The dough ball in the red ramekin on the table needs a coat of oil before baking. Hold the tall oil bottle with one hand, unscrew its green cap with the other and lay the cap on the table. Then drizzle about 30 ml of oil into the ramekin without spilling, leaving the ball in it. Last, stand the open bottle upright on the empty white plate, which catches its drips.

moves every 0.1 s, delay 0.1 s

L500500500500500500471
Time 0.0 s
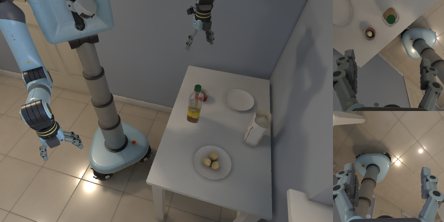C549 R403681349499600500412499452104e367649415 L539644472500600499413500451104e528582551

L500502500500501500500
L500506499499503500500
L500515498499507500500
L501524497499511500500
L502532494499514500500
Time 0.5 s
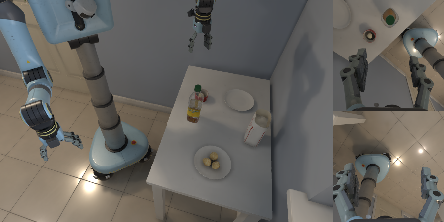C549 R403681349499600500412499452104e368649415 L539649471500600498409499459075e526594551

L503537493499516500500
L503541490499517500500
L503542489499517499500
L502541487500517499500
L501541487501517499500
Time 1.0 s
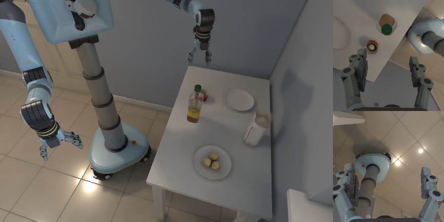C549 R403681349499600500412499452104e368649415 L541669466499600497401499487075e516624543

L501540486502517499500
L500537487502516499500
L500529489502512499500
L500519492501508498500
L500510496501505499500
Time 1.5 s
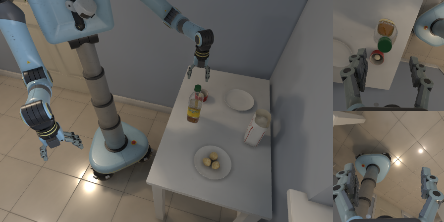C549 R403681348499600500412499452104e368649415 L542685460499600500401499510075e506641530

L500504499
hold
hold
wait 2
L501504500
L503510499
